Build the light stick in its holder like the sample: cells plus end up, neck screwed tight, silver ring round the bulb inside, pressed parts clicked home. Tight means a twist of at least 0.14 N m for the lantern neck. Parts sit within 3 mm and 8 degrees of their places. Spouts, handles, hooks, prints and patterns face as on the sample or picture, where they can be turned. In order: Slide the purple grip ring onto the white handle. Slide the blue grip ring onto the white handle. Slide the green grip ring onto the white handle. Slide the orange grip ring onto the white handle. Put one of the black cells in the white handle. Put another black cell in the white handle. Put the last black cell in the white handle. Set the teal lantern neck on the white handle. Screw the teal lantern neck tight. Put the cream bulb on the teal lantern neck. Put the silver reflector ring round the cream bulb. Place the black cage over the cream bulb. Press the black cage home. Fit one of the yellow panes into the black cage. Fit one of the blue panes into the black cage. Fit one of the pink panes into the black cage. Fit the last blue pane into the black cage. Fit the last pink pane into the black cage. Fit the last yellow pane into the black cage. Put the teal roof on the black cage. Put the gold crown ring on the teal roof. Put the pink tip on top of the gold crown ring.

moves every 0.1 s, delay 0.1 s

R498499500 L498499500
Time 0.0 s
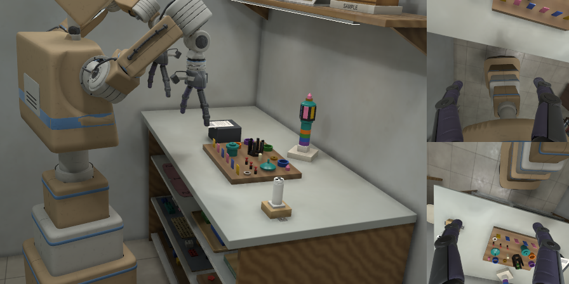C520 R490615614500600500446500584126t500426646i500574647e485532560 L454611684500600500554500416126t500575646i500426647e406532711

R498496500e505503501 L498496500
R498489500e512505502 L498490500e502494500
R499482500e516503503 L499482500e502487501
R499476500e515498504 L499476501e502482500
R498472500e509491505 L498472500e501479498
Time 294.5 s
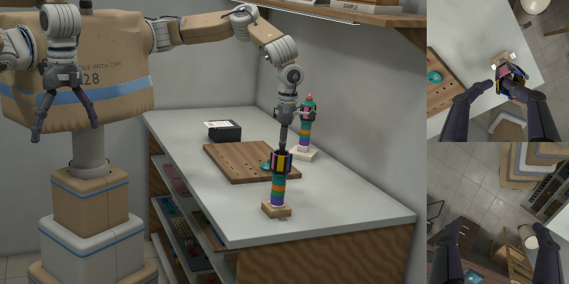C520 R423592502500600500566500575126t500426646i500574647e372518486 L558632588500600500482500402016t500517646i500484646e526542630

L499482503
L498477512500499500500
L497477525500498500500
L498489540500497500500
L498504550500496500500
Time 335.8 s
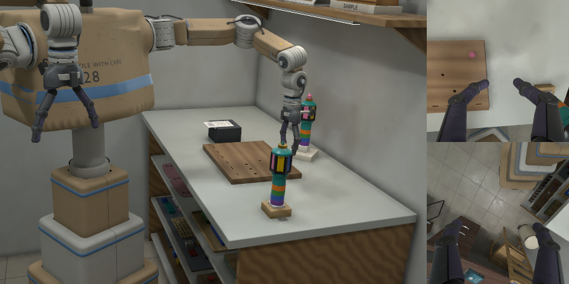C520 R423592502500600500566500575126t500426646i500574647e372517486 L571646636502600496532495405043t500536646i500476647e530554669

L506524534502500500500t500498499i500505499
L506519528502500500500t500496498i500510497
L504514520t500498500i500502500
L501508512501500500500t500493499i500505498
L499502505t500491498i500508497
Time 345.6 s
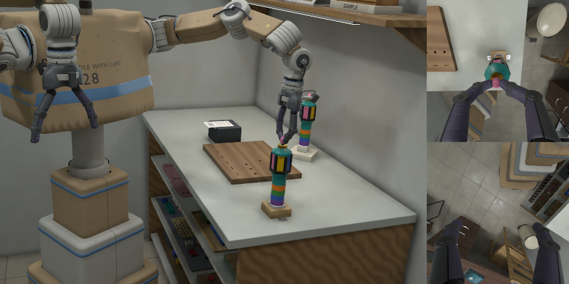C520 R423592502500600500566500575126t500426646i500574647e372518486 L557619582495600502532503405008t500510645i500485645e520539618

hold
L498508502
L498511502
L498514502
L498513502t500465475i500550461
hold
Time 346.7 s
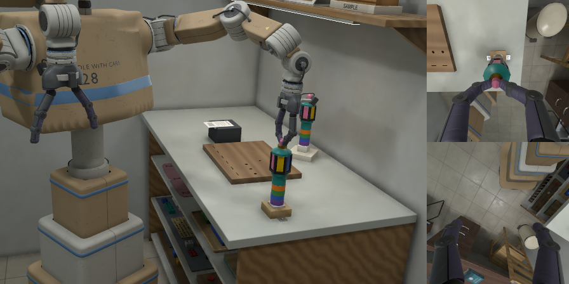C520 R423593502500600500566500575126t500426646i500574647e372518486 L557621581495600502532503405008t500509643i500484645e521541617

L499500503
L499496502
L498493502
L497493502
hold
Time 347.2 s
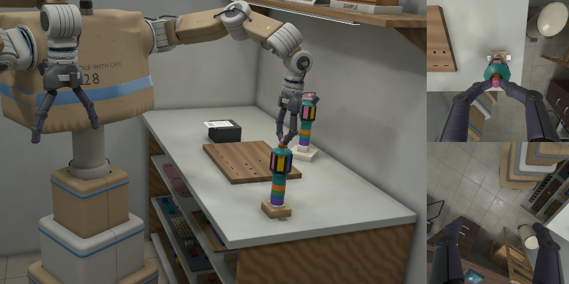C520 R423593501500600500566500575126t500426646i500574647e372518486 L557620582494600502532504405008t500510644i500484645e520539617

hold
hold
hold
hold
hold
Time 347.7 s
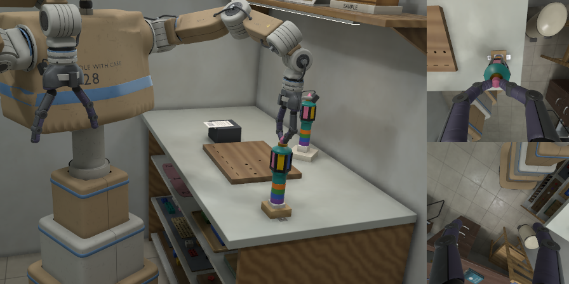C520 R423592502500600500566500575126t500426646i500574647e372518486 L557619582494600502532504405008t500510644i500484645e520539618

hold
hold
hold
hold
hold
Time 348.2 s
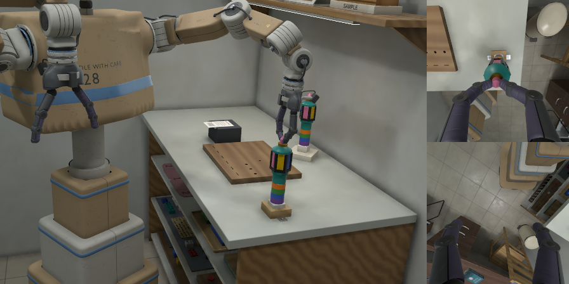C520 R423592502500600500566500575126t500426646i500574647e372518486 L557619582494600502532504405008t500510644i500484645e520539618

hold
hold
hold
hold
hold
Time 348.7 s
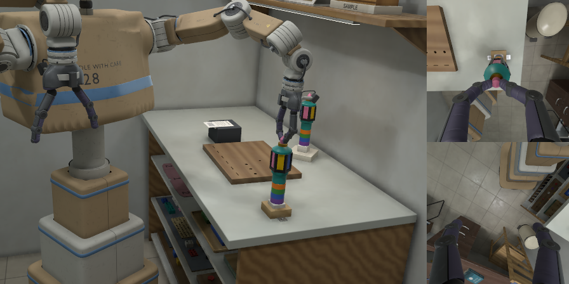C520 R423592502500600500566500575126t500426646i500574647e372518486 L557619582494600502532504405008t500510644i500484645e520539618

hold
L498501502
L498504502
L498503502
hold
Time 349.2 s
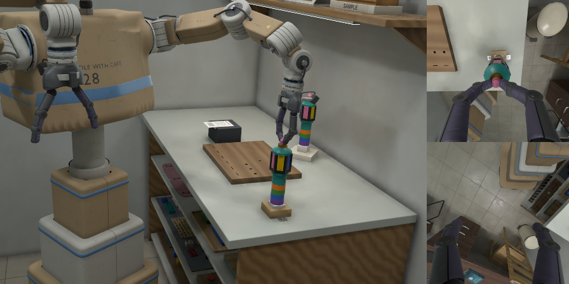C520 R423592502500600500566500575126t500426646i500574647e372518486 L557620582494600502532504405008t500510644i500484645e521540618

hold
hold
Lt500474485i500540476
Lt500492496i500513495
Lt500501500i500499500
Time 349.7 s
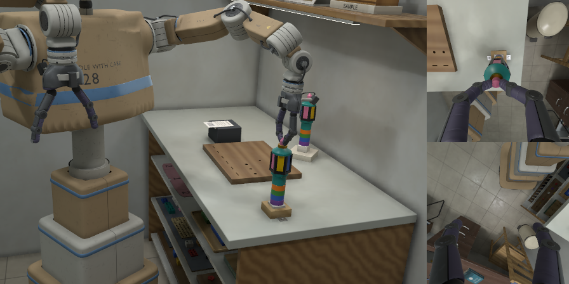C520 R423592502500600500566500575126t500426646i500574647e372518486 L557621582494600502532504405009t500510644i500484645e521540618

Lt500503500i500497500
Lt500506500i500495500
Lt500519501i500485501
Lt500519501
Lt500512501i500492501
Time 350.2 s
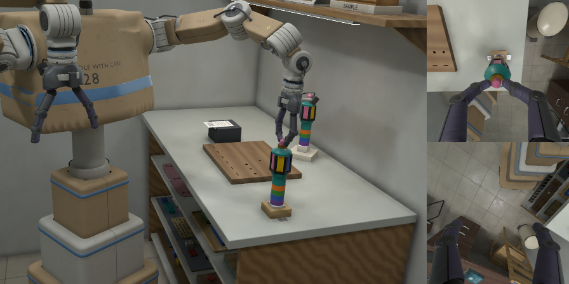C520 R423592502500600500566500575126t500426646i500574647e372518486 L557621582494600502532504405025t500519645i500478646e521540618

Li500498500
hold
hold
hold
L498497501
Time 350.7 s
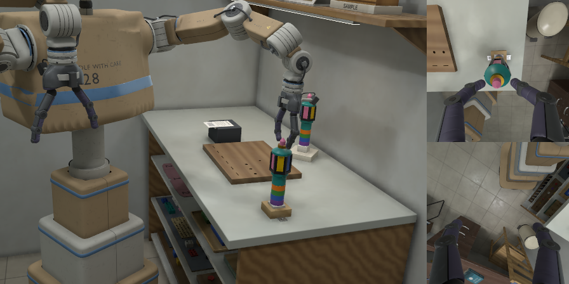C520 R423592502500600500566500575126t500426646i500574647e372518486 L557621582494600502532504405045t500531646i500469647e521540618

L498490501
L496481501
L489472499
L480469496
L465475490e493475508
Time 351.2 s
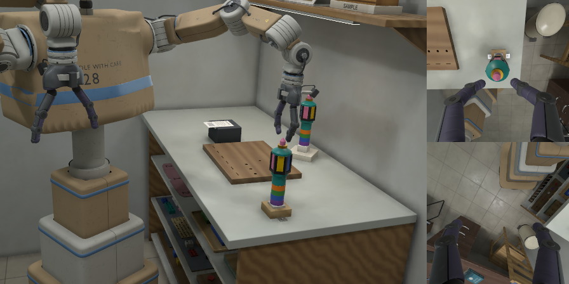C520 R423592502500600500566500575126t500426646i500574647e372518486 L556613581494600502532503405045t500531646i500469647e519535618

L455484486e493476510
L455488486e493482506
L462491489e494489500
L472493492e495493498
L483496496
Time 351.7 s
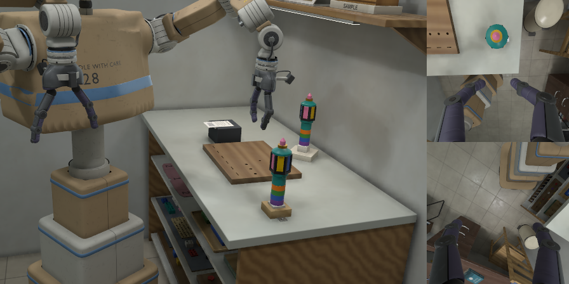C520 R423592502500600500566500575126t500426646i500574647e372518486 L535604575495600502532503405045t500531646i500469647e516523623

L491497498
hold
hold
hold
hold
hold
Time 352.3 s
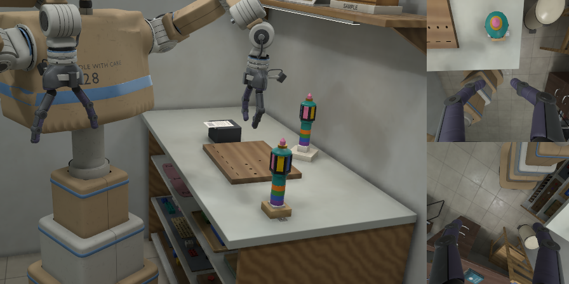C520 R423592502500600500566500575126t500426646i500574647e372518486 L531603573494600502532504405045t500531646i500469647e515522623

L500499501
hold
hold
hold
hold
hold
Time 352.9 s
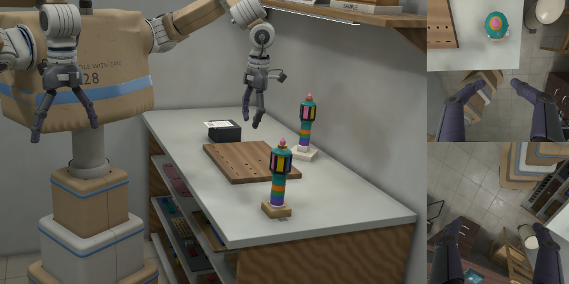C520 R423592502500600500566500575126t500426646i500574647e372518486 L531603573494600502532504405045t500531646i500469647e515522623

hold
hold
hold
hold
hold
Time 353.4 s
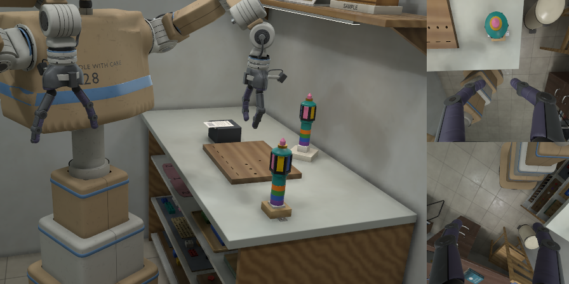C520 R423592502500600500566500575126t500426646i500574647e372518486 L531603573494600502532504405045t500531646i500469647e515522623

done
